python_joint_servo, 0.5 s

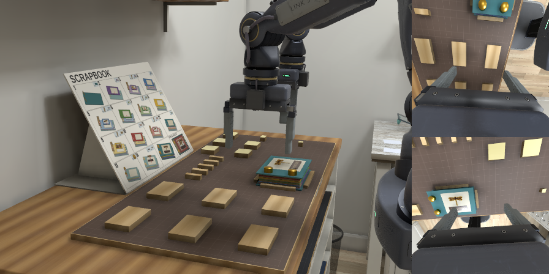R joints -32 20 -12 103 -17 65 28, 411 -119 151, 0 0 -100, 1 -100 0, 110. L joints 8 15 21 106 -27 67 -64, 411 202 144, 0 0 -100, -100 -1 0, 110. Torso joints 495. Base. Camera 190 1128 374, 33 -92 -22, -94 -34 1
right.servo_j([-0.551, 0.351, -0.204, 1.798, -0.289, 1.138, 0.485])
right.gripper.move(0.110)
left.servo_j([0.141, 0.267, 0.375, 1.843, -0.477, 1.174, -1.123])
left.gripper.move(0.110)
torso.move(0.495)
base.move(0.000, 0.000, 0.000)

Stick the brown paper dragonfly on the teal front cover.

finish()
